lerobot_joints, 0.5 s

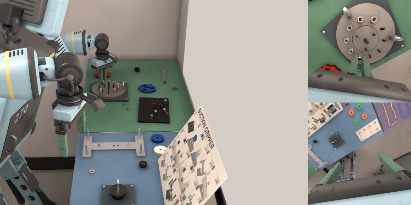R joints -1 135 35 96 132 -91 29, 436 -345 390, 0 0 -100, 0 -100 0, 110. L joints -43 51 66 109 73 -94 -47, 169 646 57, 0 1 -100, -51 -86 0, 12. Torso joints 461. Base. Camera 833 -1208 1047, -18 85 -50, 97 23 4
{"right_j1.pos": -1.2, "right_j2.pos": 135.5, "right_j3.pos": 35.0, "right_j4.pos": 96.1, "right_j5.pos": 132.2, "right_j6.pos": -90.8, "right_j7.pos": 28.8, "right_grip.pos": 100, "left_j1.pos": -43.2, "left_j2.pos": 51.3, "left_j3.pos": 66.4, "left_j4.pos": 109.0, "left_j5.pos": 73.3, "left_j6.pos": -93.9, "left_j7.pos": -47.3, "left_grip.pos": 11, "t1.pos": 460.9, "forward.pos": 0.0, "left.pos": 0.0, "turn_left.pos": 0.0}

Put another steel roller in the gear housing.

{"right_j1.pos": -1.2, "right_j2.pos": 135.5, "right_j3.pos": 35.0, "right_j4.pos": 96.0, "right_j5.pos": 132.3, "right_j6.pos": -90.8, "right_j7.pos": 28.8, "right_grip.pos": 100, "left_j1.pos": -42.8, "left_j2.pos": 51.0, "left_j3.pos": 64.2, "left_j4.pos": 108.5, "left_j5.pos": 72.3, "left_j6.pos": -92.0, "left_j7.pos": -47.7, "left_grip.pos": 0, "t1.pos": 460.9, "forward.pos": -0.2, "left.pos": 0.2, "turn_left.pos": 0.0}
